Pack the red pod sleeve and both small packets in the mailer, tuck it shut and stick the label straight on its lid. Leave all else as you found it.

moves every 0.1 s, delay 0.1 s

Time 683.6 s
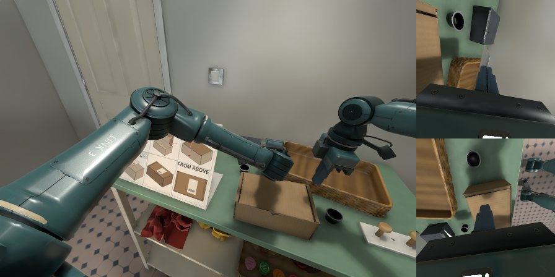C530 R577585334491600503473500404000e608521261 L556586364529545584515411543000e473527325

L496501448502499499500e513498495
L497501450e516500494
L497501455501499500500e517500493
L498502466
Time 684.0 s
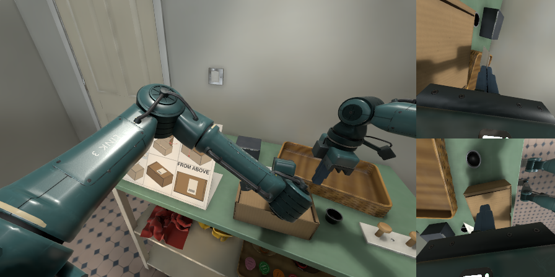C530 R577585334491600503473500404000e608521261 L554586342529543586514410541000e479526322

L499501479
L499501490
hold
hold
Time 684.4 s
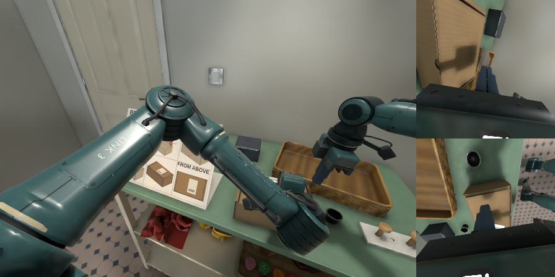C530 R577585334491600503473500404000e608521261 L553586333528543586513410541000e481526321

hold
L502505499
L504509498
R499500500 L505513497
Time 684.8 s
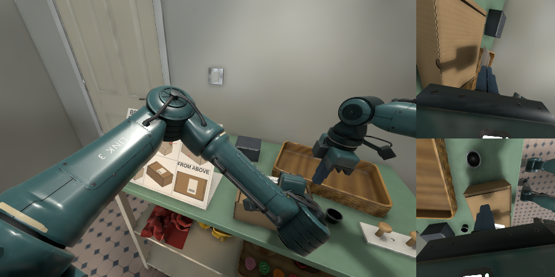C530 R577585334491600503473500404000e608521261 L554587333528543586514410541000e483528321

R498501501 L505516496
R494503504498500499500 L502516496
R490506507497501499500 L500515495
R484510511495501499500 L498514495
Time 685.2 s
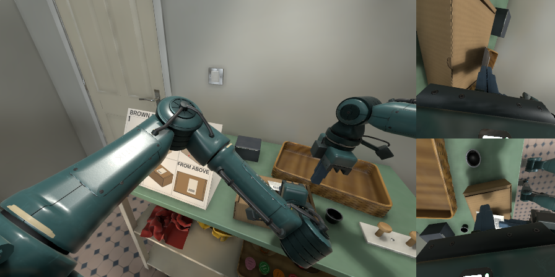C530 R575585335492600501472499404000e605522264 L555594331528543586513410541000e485533320

R481512513494501499500 L499513496
R479513514494501499500 L499512497
R479513514495501499500e469509523 L499510498
R480512514495501499500 L500506498
